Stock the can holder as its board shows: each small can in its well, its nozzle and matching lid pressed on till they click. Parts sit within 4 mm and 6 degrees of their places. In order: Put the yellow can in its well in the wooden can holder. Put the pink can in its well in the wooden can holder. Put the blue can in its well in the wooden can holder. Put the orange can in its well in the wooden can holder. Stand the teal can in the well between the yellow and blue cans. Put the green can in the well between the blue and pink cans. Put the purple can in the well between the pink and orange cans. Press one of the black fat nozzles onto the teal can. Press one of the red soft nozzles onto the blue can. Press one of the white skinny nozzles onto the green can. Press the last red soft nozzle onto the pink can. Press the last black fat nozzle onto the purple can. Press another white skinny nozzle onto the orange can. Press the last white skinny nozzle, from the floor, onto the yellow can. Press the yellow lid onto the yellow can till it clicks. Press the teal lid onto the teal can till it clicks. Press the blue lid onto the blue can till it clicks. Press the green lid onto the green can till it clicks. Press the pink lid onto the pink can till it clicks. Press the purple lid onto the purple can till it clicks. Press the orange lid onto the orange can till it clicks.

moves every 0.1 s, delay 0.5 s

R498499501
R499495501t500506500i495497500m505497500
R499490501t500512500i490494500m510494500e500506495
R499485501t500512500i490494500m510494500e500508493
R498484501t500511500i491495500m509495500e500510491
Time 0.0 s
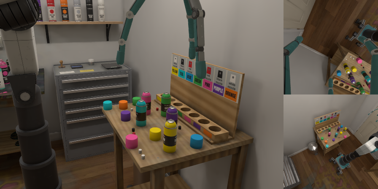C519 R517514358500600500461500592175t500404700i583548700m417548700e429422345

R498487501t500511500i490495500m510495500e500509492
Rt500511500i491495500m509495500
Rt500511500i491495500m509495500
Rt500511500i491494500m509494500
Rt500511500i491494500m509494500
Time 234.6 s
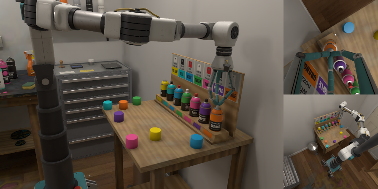C519 R584581474500600500420500560002t500492698i506503698m494503698e497503441

hold
hold
hold
hold
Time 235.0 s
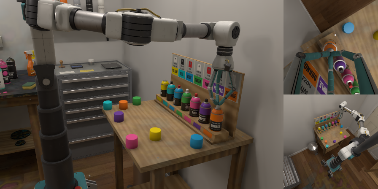C519 R584580473500600500420500560002t500492698i506503698m494503698e497502440

R498502501
R498506501
R498506501
hold
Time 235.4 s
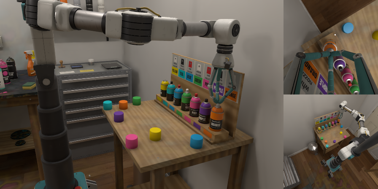C519 R584579474500600500420500560002t500492698i506503698m494503698e497502440

hold
hold
R498497501t500512496i485491493m515491493
R498495501t500503499i495497497m505497497
R498493501t500493501i506503501m494503501
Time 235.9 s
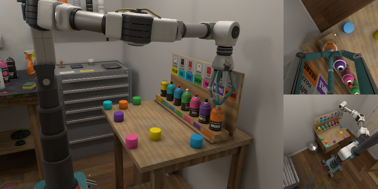C519 R584581474500600500420500560002t500492698i506503698m494503698e497503440

R498490501t500490502i510506502m490506502
Rt500490502i511507502m489507502
Rt500496501i506503501m494503501
hold
hold
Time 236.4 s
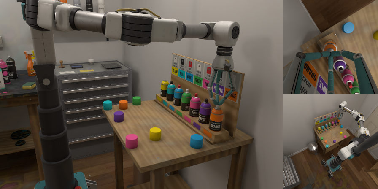C519 R584580474500600500420500560002t500491698i506503698m494503698e497503440

hold
R488495507t500497500i502502500m498502500
R477493514t500492500i506504500m494504500
R462491525m494504500
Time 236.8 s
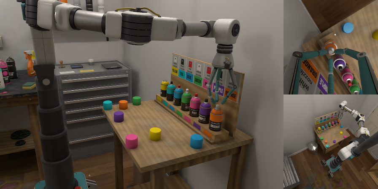C519 R584578474500600500420500560025t500481700i516509700m484509700e497502440

R450491533e487499473
R441491539e487499474
R437492542e489497478
R436492543
R435492544
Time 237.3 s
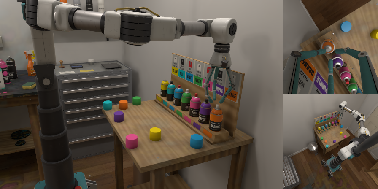C519 R580578476500600500420500560035t500476700i520512700m480512700e496502438

R435492544
R435492544
R436492544
R436492544
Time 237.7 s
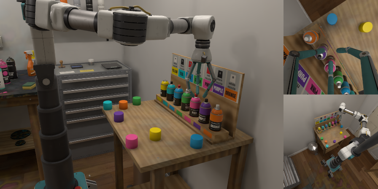C519 R563575488501600499420501560040t500473700i522513700m477513700e492501429

R436493544e504501507
R435493543e506498510
R435493543e508498514
R435492543e510500519
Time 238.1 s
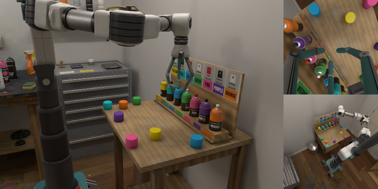C519 R543573501501600500420501560040t500473700i522513700m477513700e490501426

R436492544
R436492544
R436492544
R436492544500501500500
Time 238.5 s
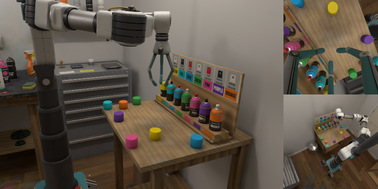C519 R523571515501600500420501560040t500473700i522513700m477513700e492502428

R436493543
R435493544
R435493543
R436492543
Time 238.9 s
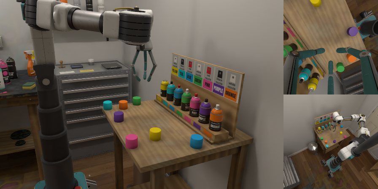C519 R503569529500600500420500560040t500473700i522513700m477513700e496502437

R438493542e507499560
R441493540e504496560
R450494533e501497551
R461495526
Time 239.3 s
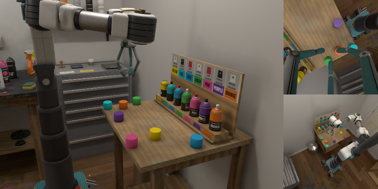C519 R483567542501600500421501561040t500473700i522513700m477513700e501503452

R475497516
hold
hold
hold
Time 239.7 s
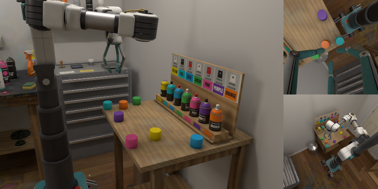C519 R464565555501600499421501561040t500473700i522513700m477513700e503503472

R498499500
hold
B500501501
B499506508
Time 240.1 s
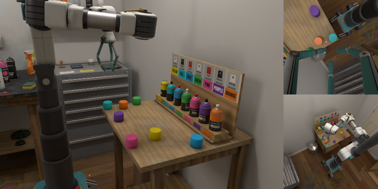C519 R456564561501600500421501561040t500473700i522513700m477513700e503502483

B497516522
B495529538
B493540552
B491548563
B489551569
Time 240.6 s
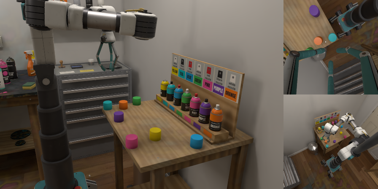C519 R456564561500600500421500561040t500473700i522513700m477513700e503503483

B489552571
B489549569
B490544563
B492537553
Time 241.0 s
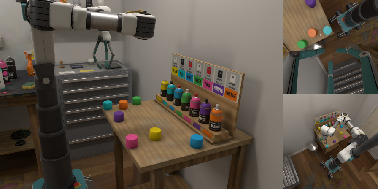C519 R446564575500600500415500553040t500473700i522513700m477513700e499503507

B494528540
B497517525
B501507512
B510505513
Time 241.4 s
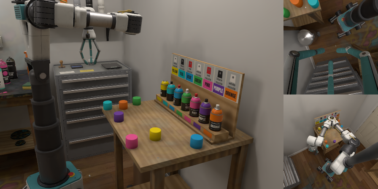C519 R417564608501600499406501534040t500473700i522513700m477513700e486502549

B523510527
B537519544
B546525555
B549527560
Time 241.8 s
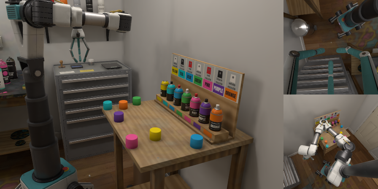C519 R399564622501600499402501522040t500473700i522513700m477513700e475503570

B547525558
B539519548
B527512533
B512504516
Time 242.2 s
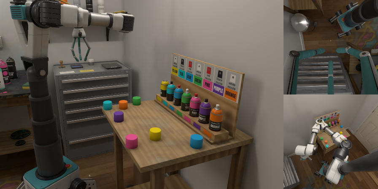C519 R399564631500600501401500514040t500473700i522513700m477513700e476503588

R504498493501500501500
hold
hold
hold
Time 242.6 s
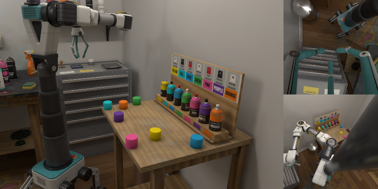C519 R386564663501600499400501498040t500473700i522513700m477513700e471502632

hold
hold
hold
hold
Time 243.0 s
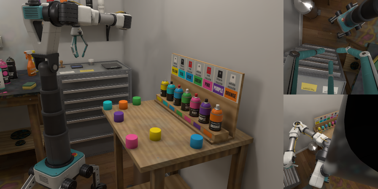C519 R386564665500600500400500495040t500473700i522513700m477513700e472503637

hold
hold
hold
hold
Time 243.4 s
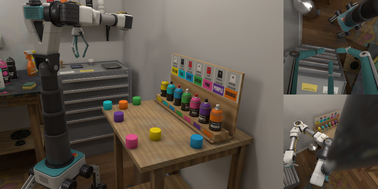C519 R386564665500600500400500495040t500473700i522513700m477513700e472503637

hold
R499501499
R499504499e502505498
R498508499e502510498
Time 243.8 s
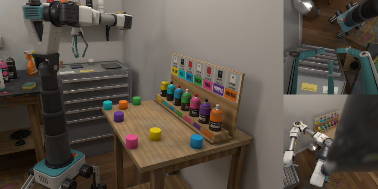C519 R386564666500600500400500495040t500473700i522513700m477513700e472503637

R498512500e501515499
R498515500e501519499
R498520500e502523499
R499524500e502527499
R499529500e502531499
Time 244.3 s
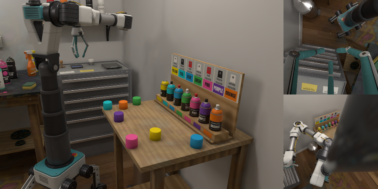C519 R386565665500600500400500495040t500473700i522513700m477513700e472503637

R499533500e502534499
R499532499e502534499
R498531499e502533500
R498528499e502531500
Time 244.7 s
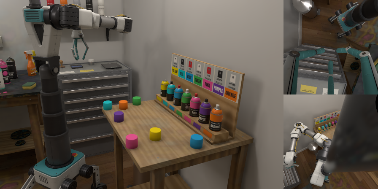C519 R386569666500600500400500495040t500473700i522513700m477513700e472508637

R498526500e502529501
R499526500e502529501
R499527500e503530501
R499527500e503530502
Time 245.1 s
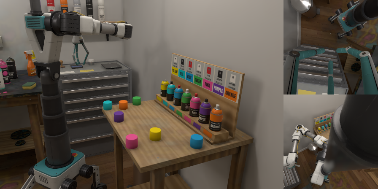C519 R386580666500600500400500495040t500473700i522513700m477513700e472519637

R499529500e503532502
R498528499e503532503
R498530499e503533503
R498528499e503532503
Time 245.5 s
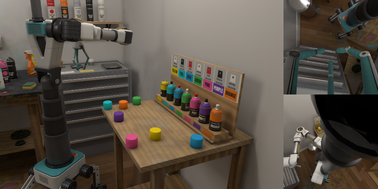C519 R386588666500600500400500495040t500473700i522513700m477513700e472528638

R499526500499500500500e503530503
R499523500e503528504
R499525500e503530504
R498525499e503530505
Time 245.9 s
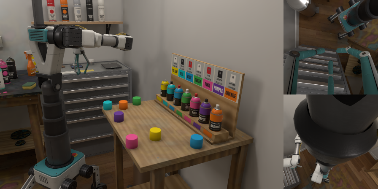C519 R386598666500600500400500495040t500473700i522513700m477513700e472538639

R498526499e504531505
R498526500e504531506
R499527500e504532506
R499527500e504532507
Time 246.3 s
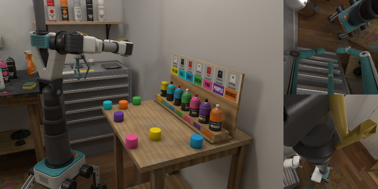C519 R386606666500600500400500495040t500473700i522513700m477513700e473547641

R499526499e504532507
R499526499e504532508
R499526500e504532509
R499528500e504534509
